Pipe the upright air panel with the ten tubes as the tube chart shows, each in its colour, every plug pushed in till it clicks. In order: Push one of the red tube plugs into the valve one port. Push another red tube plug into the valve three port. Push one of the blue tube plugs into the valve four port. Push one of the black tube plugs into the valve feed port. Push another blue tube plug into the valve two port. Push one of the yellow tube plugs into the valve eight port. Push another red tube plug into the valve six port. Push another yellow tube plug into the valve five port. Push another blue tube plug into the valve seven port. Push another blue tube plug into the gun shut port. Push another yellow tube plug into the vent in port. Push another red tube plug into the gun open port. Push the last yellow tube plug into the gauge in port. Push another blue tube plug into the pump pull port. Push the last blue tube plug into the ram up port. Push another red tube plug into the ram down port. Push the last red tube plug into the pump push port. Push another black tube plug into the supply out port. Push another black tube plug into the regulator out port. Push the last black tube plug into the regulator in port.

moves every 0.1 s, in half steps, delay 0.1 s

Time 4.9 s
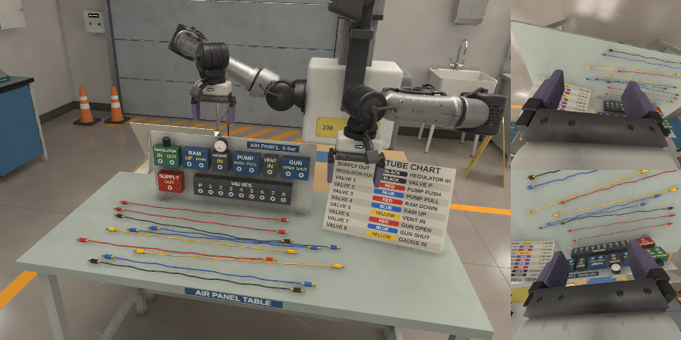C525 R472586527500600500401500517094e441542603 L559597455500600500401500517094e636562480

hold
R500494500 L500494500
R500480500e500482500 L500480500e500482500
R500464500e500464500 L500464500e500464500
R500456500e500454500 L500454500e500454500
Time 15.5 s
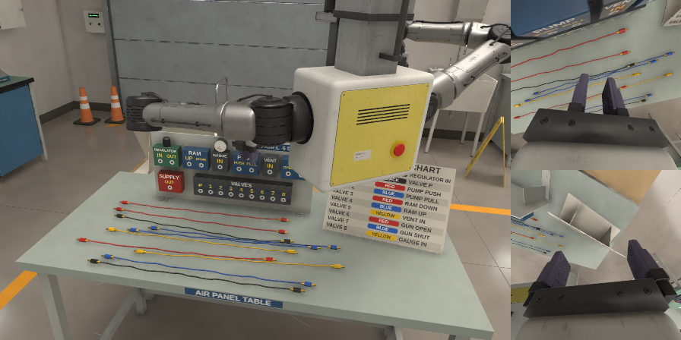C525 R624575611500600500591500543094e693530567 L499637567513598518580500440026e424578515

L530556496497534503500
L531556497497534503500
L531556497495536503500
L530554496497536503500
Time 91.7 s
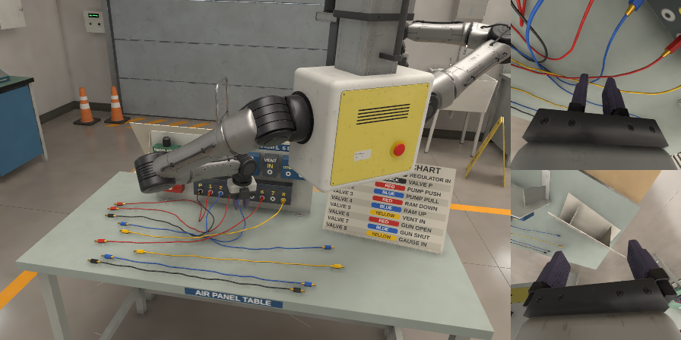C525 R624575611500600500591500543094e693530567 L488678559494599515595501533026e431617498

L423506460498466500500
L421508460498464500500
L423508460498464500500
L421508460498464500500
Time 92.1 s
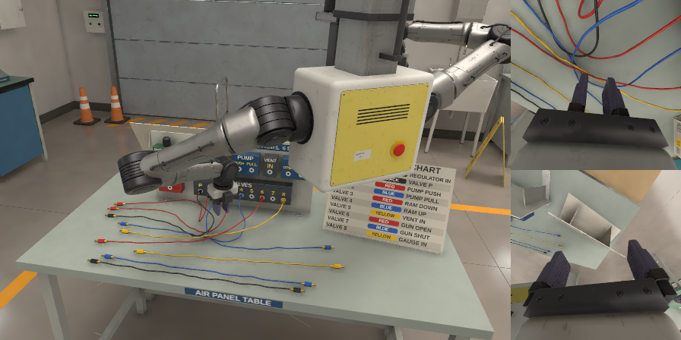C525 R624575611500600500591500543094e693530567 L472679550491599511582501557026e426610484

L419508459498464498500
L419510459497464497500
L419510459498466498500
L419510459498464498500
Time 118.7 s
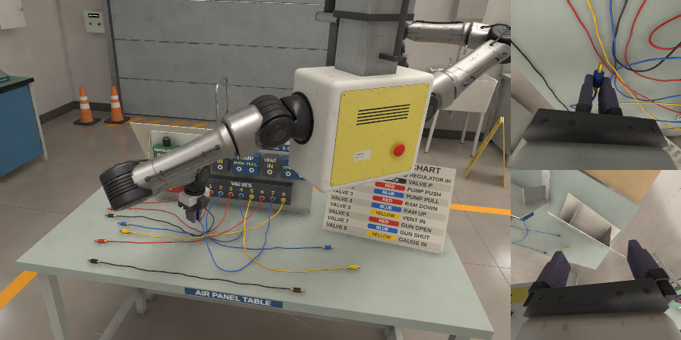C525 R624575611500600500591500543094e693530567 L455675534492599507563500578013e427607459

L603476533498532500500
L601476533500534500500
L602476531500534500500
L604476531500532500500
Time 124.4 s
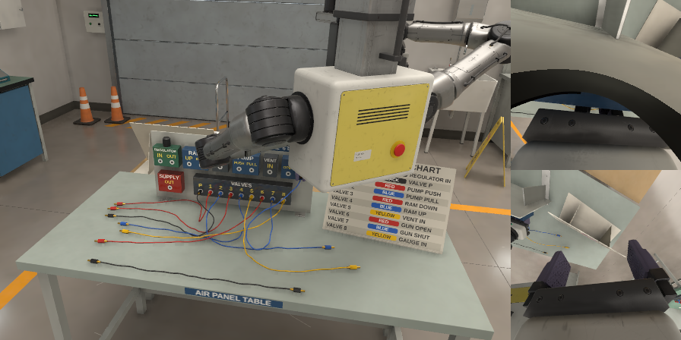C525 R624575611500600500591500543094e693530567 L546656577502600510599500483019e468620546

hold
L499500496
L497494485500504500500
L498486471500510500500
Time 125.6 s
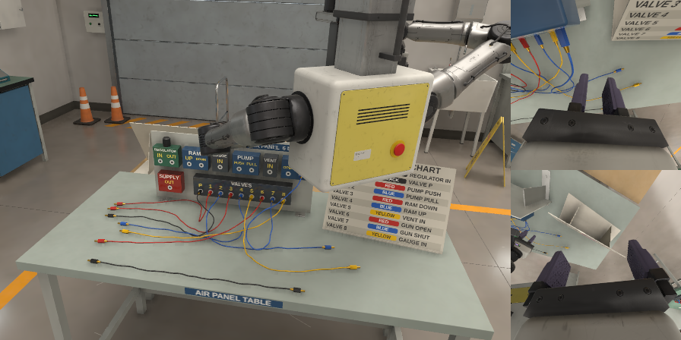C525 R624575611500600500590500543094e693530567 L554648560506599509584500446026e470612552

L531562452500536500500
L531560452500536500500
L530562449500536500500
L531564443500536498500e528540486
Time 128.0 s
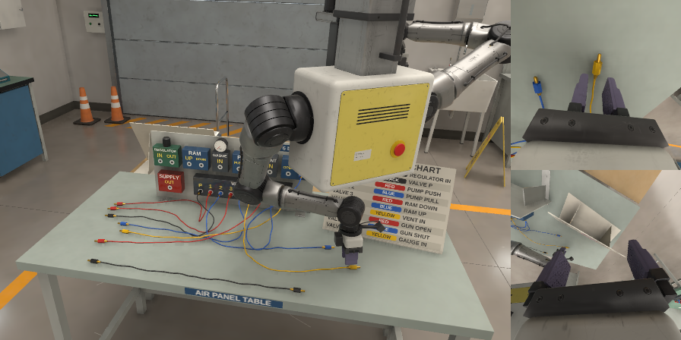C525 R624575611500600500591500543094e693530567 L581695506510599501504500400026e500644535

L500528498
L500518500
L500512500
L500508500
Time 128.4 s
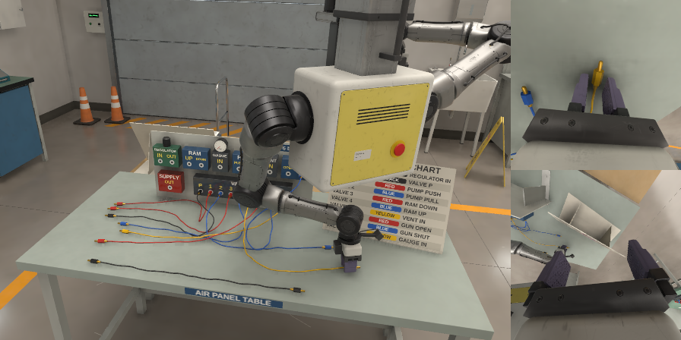C525 R624575611500600500591500543094e693530567 L581702506510599501505500400026e500646533

hold
L500504500500500500474
hold
hold
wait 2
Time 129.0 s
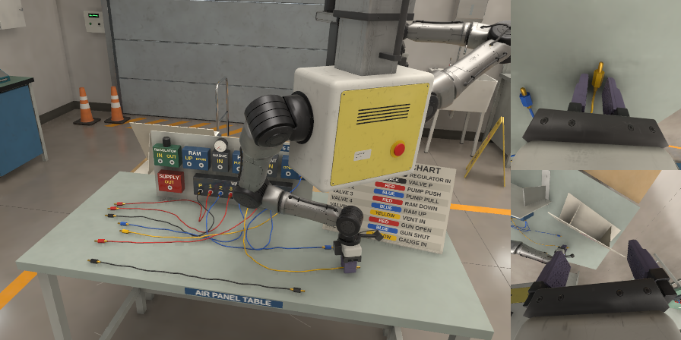C525 R624575611500600500591500543094e693530567 L581702506510599501505500400022e500646533

hold
hold
hold
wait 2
L497486503500496500500
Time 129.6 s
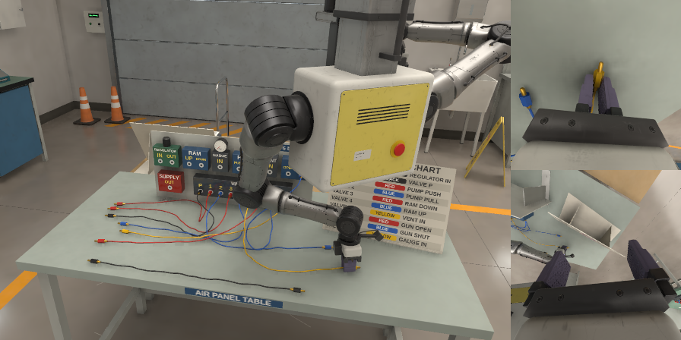C525 R624575611500600500591500543094e693530567 L581702506510599500505500400013e500646533

L494468507500492500500
L483450519500484500500
L469442536500478500500
L455442554500474500500
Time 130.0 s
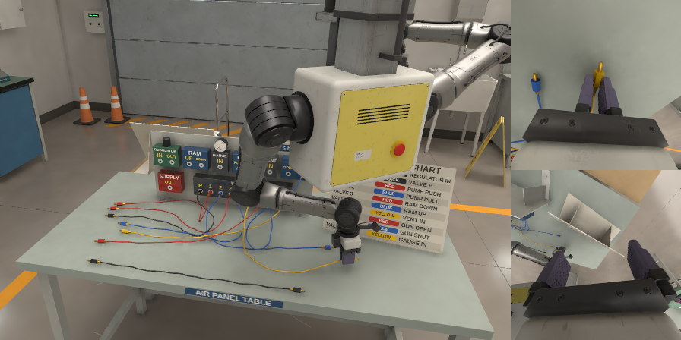C525 R624575611500600500591500543094e693530567 L579695509510599501514500401013e498645534

L447446564500474500500e438466521
L442448567500472500500e434462520
L440448567502472500500
L439446562500472500500
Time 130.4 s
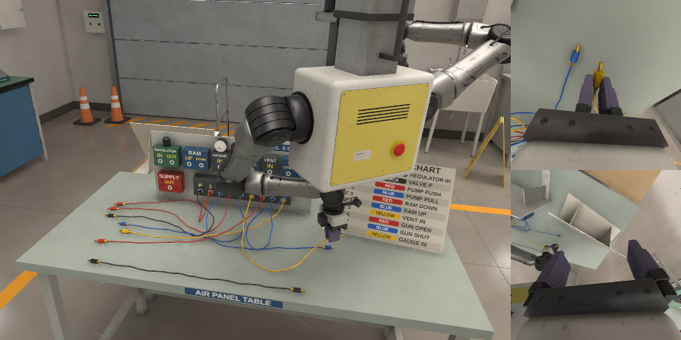C525 R624575611500600500591500543094e693530567 L567683523510599503534500406013e484638538

L442440559500470500500
L443436555500470502500
L443434553500468502500
L440436550500466500500
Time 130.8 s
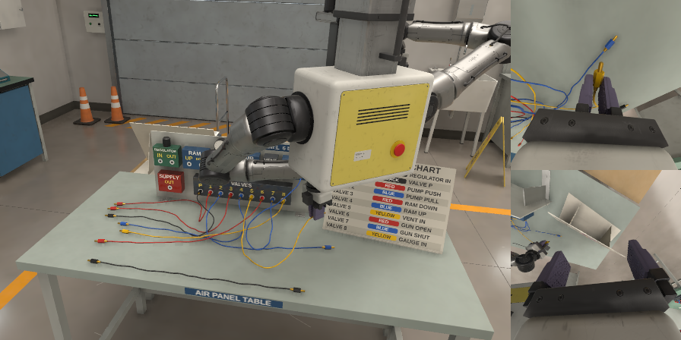C525 R624575611500600500591500543094e693530567 L554669535509599505554500416013e471630539

L438438550502466500500
L436446549502464500500e444456492
L436454549500464500500
L433464551500464500500
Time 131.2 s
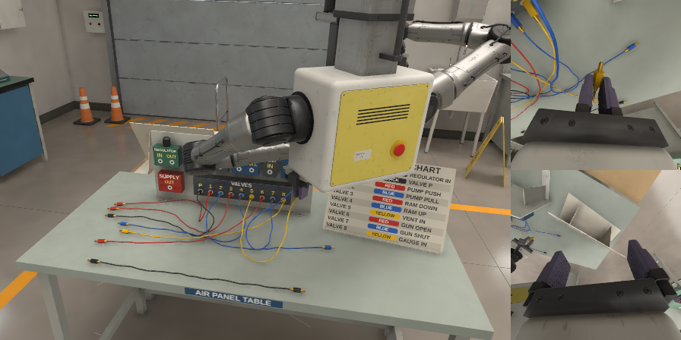C525 R624575611500600500591500543094e693530567 L541656546507599508574500433013e458622537

L433474551500464500500
L433488553500464500500
L432498557500464500500
L435508559500466500500
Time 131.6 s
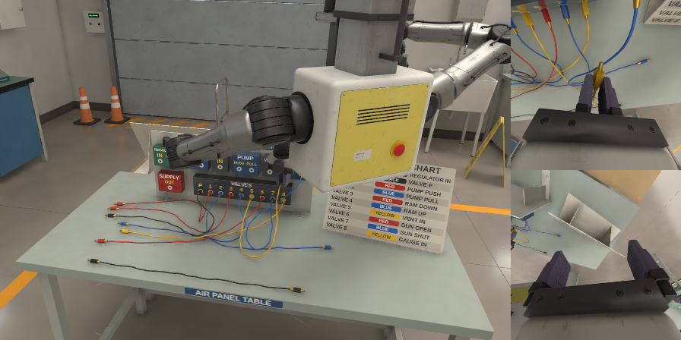C525 R624575611500600500591500543094e693530567 L526652558505599509589500455013e447615531

L445516562500468502500
L464518560500472500500
L480516553502478500500
L493512541502484500500
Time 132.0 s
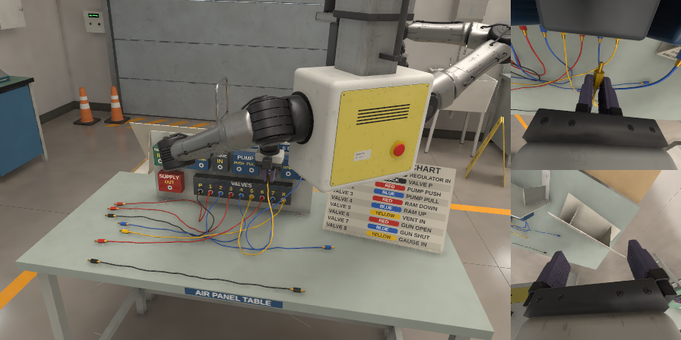C525 R624575611500600500591500543094e693530567 L516655570503600509597499477013e443613527

L500508529500490500500
L501504515
hold
hold
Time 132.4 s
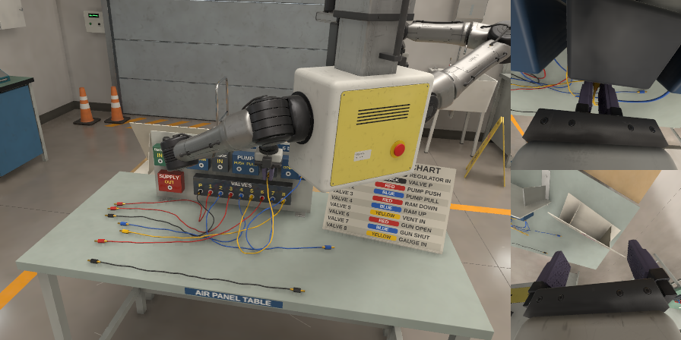C525 R624575611500600500591500543094e693530567 L515656576502599510599500483013e444614529

hold
L501502504
L502502509
L502502511
L502500511
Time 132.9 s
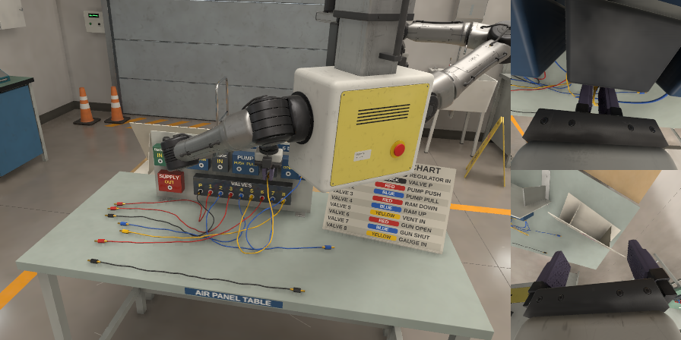C525 R624575611500600500591500543094e693530567 L516657576502599510598500483013e445614530

L502498511502500500500
L502496511
L503496513
L505494515
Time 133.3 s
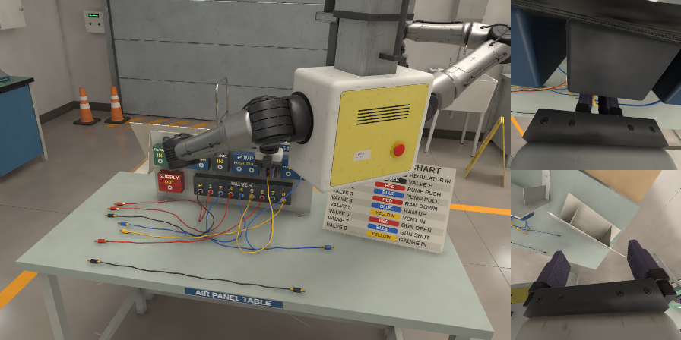C525 R624575611500600500590500543094e693530567 L516657578502599510599500483013e446614531

L504494517504500499500
L504494519
L505494522506500499500
L505494526e502492509
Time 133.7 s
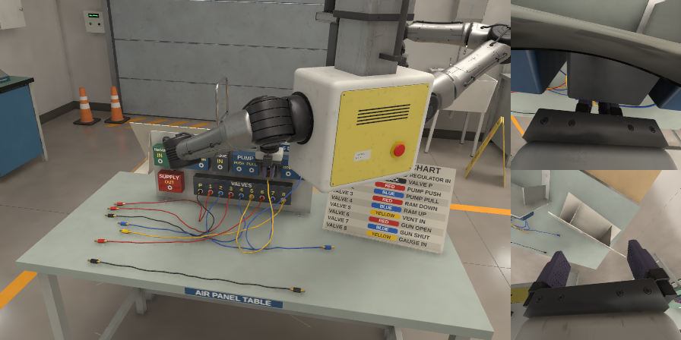C525 R624575611500600500590500543094e693530567 L516657580501600510599500483013e447614532

L505494526507500497500e502492509
hold
L505494522
L503494521506500499500
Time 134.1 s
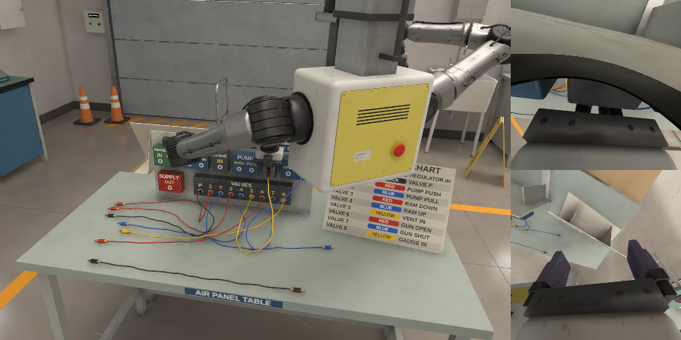C525 R624575611500600500590500543094e693530567 L516657581502599510599500483013e447613533

hold
hold
L503496515502500498500
L502496509500500500513
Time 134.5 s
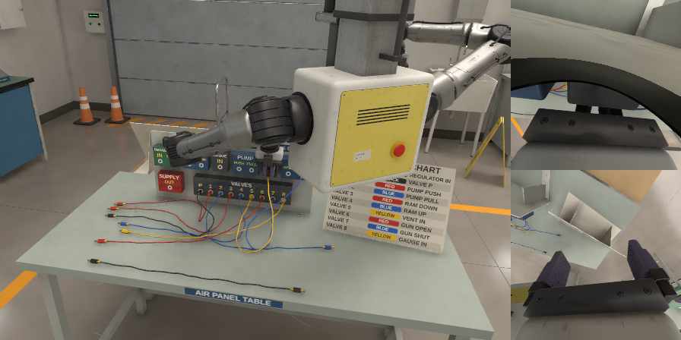C525 R624575611500600500591500543094e693530567 L516657581502599510599500483013e447613533

L503496507500502500500
hold
L500500502500500500500
hold
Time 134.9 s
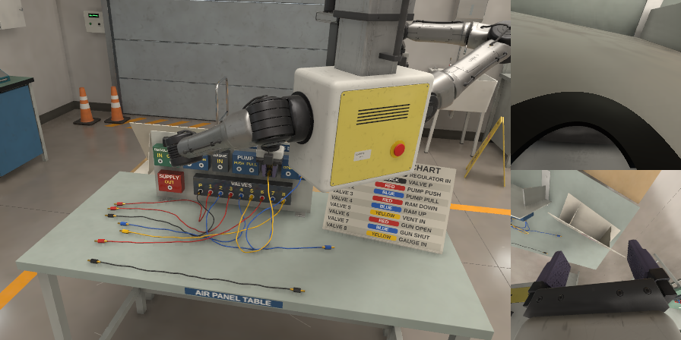C525 R624575612500600500591500542094e693530567 L517656582502600510598500482026e447613534

L495496487500496500500
L492488472500490500500
L481470457500482500500
L467450447500474500500
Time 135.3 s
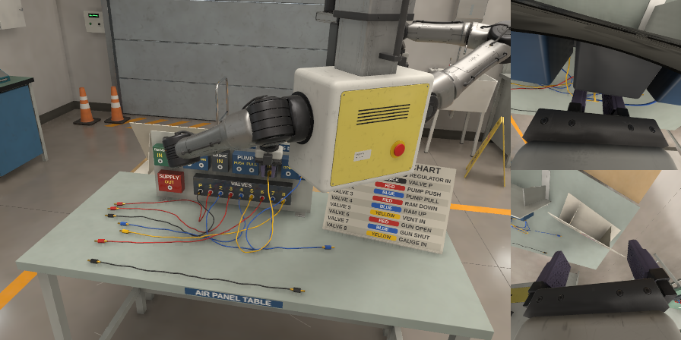C525 R624575611500600500591500543094e693530567 L515654578501600510599500488026e446613532

L448436449500468500500
L433432458500464500500
L416448465500462500500
L403470468498462500500
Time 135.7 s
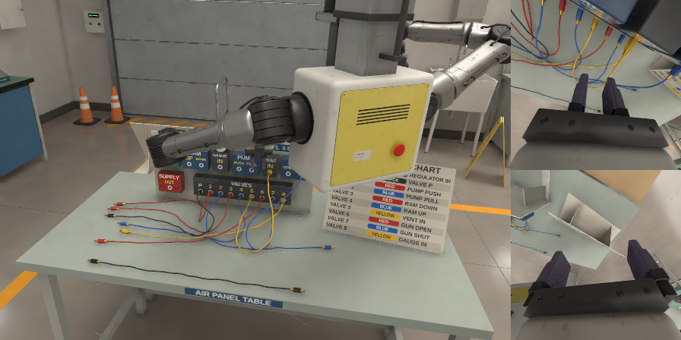C525 R624575611500600500591500543094e693530567 L503641568499599511599500512026e436608522

L396496469498464500500e449468407
L396514471500466500500
L397528473500466500500
L399536473500466502500
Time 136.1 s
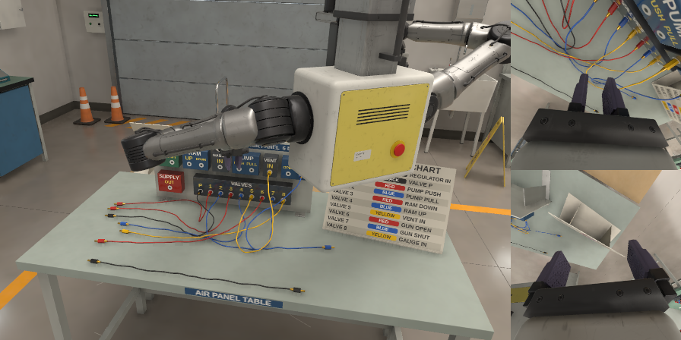C525 R624575611500600500591500543094e693530567 L481641561497599509592500538026e425601502

L399538475500466502500
L399540475500464500500
L399542473500466500500
L401542474500466500500
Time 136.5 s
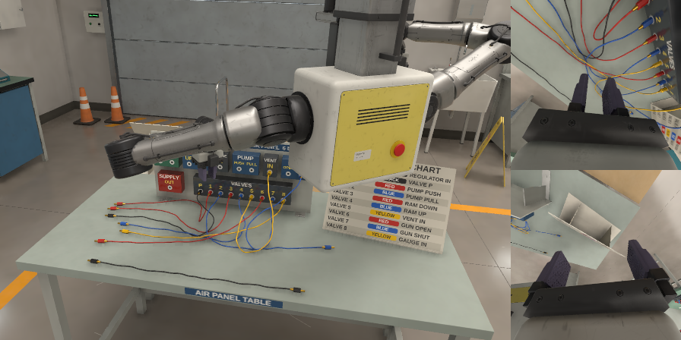C525 R624575611500600500591500543094e693530567 L459649556494600508579500561026e421598484

L403542474502466502500
L401542476502468502500e497480456
L401542474500468500500e498480465
L401542474500468500500
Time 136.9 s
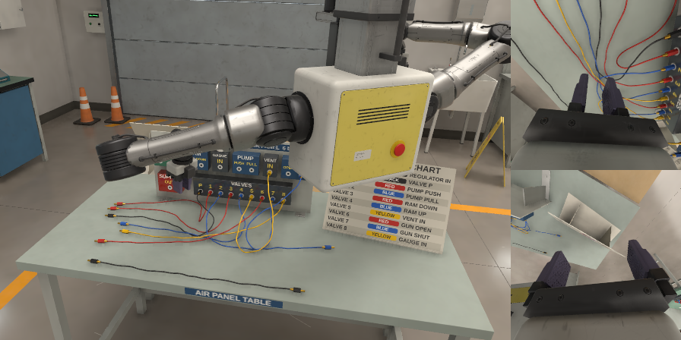C525 R624575611500600500591500543094e693530567 L437659550492599506562500579026e420594472

L403542474500470500500
L403544474500470500500
L403542476500470502500
L403542476500470502500
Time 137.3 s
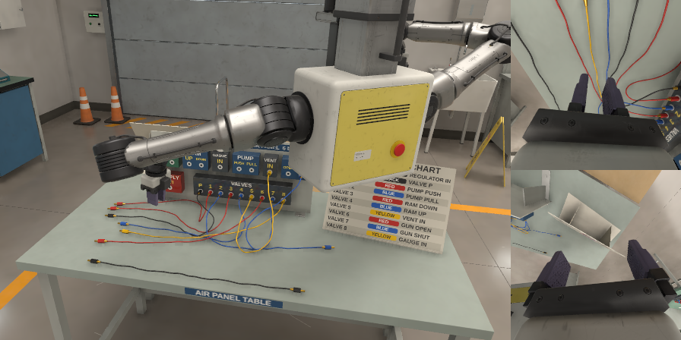C525 R624575611500600500591500543094e693530567 L413669544491600503539501592026e420593467

L403542476502470500500
L403544474502472500500
L405544475500472502500
L409542478500472502500
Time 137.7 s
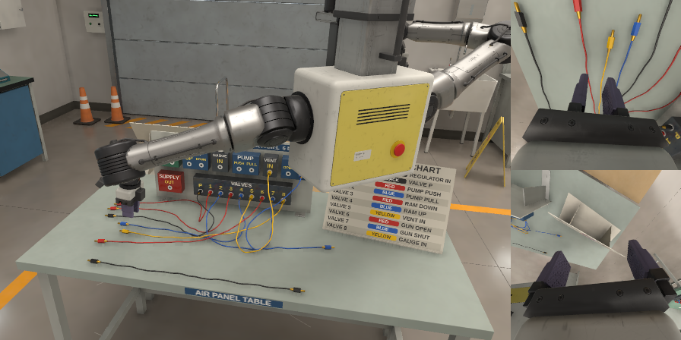C525 R624575611500600500591500543094e693530567 L394678539490600502520500598026e421595468

L418538482500476500500
L430532482500480500500
L446524486500484502500e504514530
L461518491500488502500
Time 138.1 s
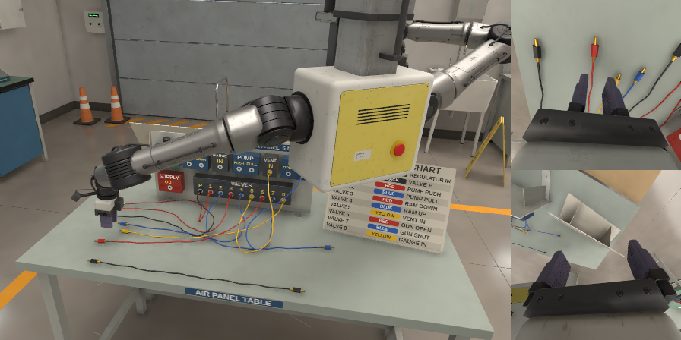C525 R624575611500600500591500543094e693530567 L377685535490600500503500600026e422601474

L478510497
L494504501500498500500
hold
hold
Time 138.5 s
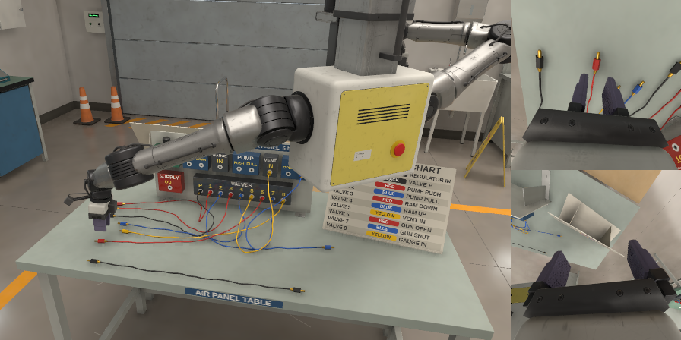C525 R624575611500600500591500543094e693530567 L373687534490599499498501600026e423603478

hold
L502512500502500500500
L504526501
L506542499
L504550499500498500500
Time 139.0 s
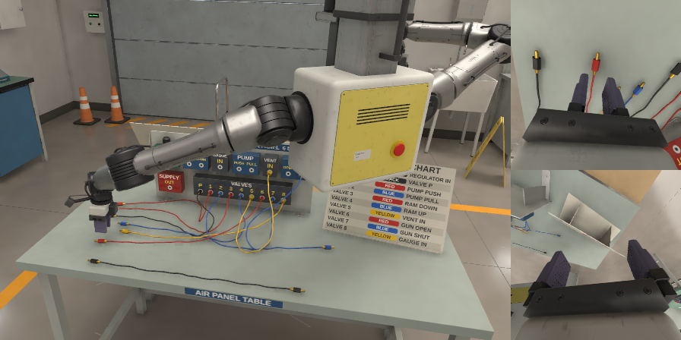C525 R624575611500600500591500543094e693530567 L373690534490599500499500600026e423604478

L502548498
L500540500
L500528500
L500520500
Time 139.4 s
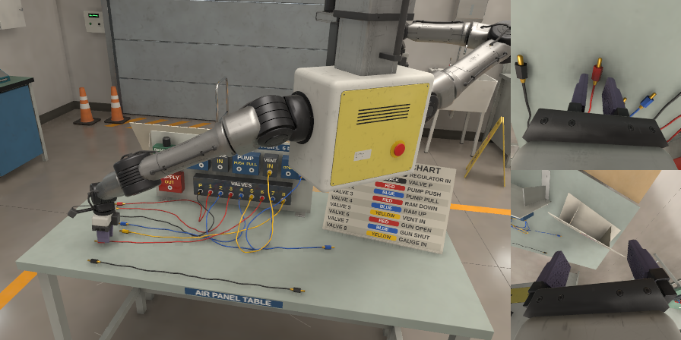C525 R624575611500600500591500543094e693530567 L374700534490599500498500600026e426611483

L498512498
L500508500
hold
L500504500500500502474
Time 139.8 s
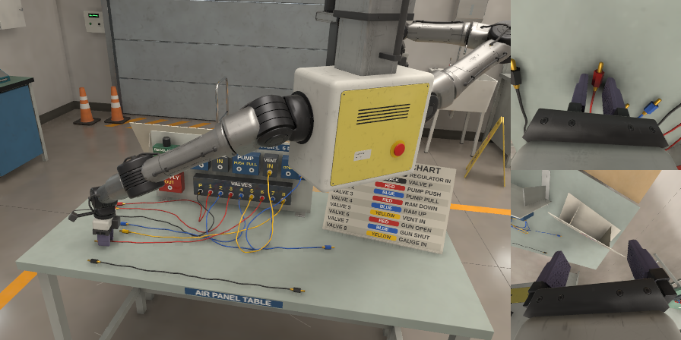C525 R624575611500600500591500543094e693530567 L374703534490599500498500600026e427612485

hold
hold
hold
hold
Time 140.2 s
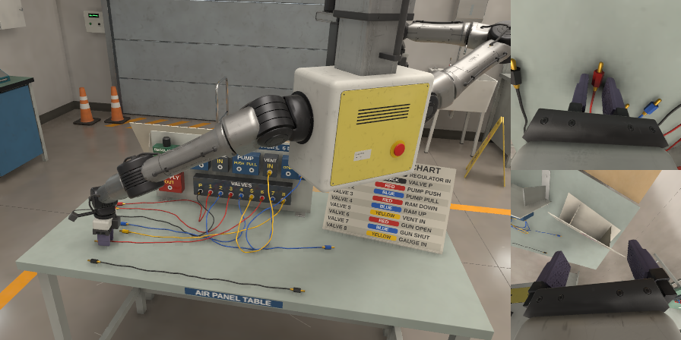C525 R624575611500600500590500543094e693530567 L374703534490599500497500600021e427612485

hold
hold
hold
L505486503502504500500
L512468503502510500500
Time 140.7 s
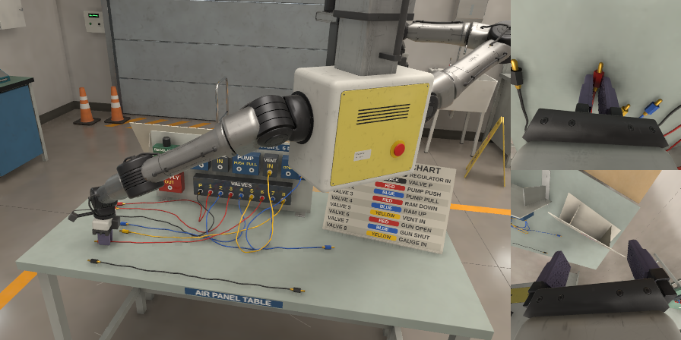C525 R624575611500600500591500543094e693530567 L374703533489599500498500600013e427612485

L526450502500516500500
L546440506500522500500
L569442511500526500500
L585446513498528498500
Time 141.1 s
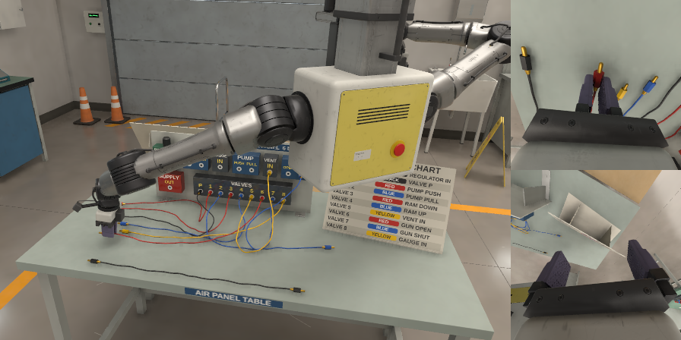C525 R624575611500600500591500543094e693530567 L380693534489599502509499600013e424605475

L593452513498530498500e489458465
L595456515500530498500
L595458515500528498500
L597460516498528500500
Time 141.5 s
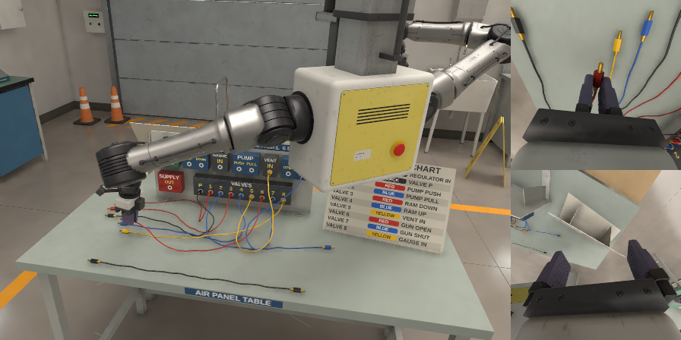C525 R624575611500600500591500543094e693530567 L399682537489599504530499595013e421596466

L599462516498528500500
L599462516500530498500
L599462516500530498500
L597464518500530500500
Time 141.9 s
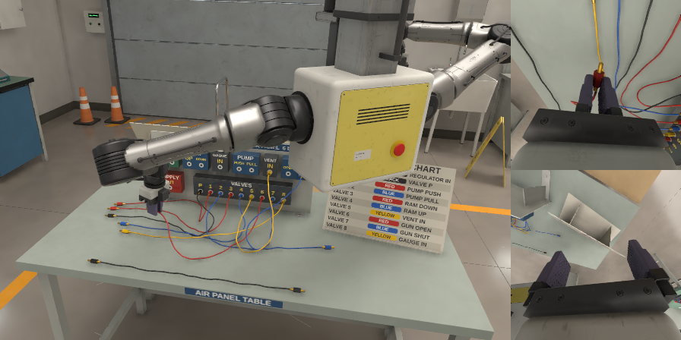C525 R624575611500600500591500543094e693530567 L420673541491599506550500586013e421593464

L597464518500530500500
L597464518498528500500
L597466516498528500500e499510533
L598468518500530500500
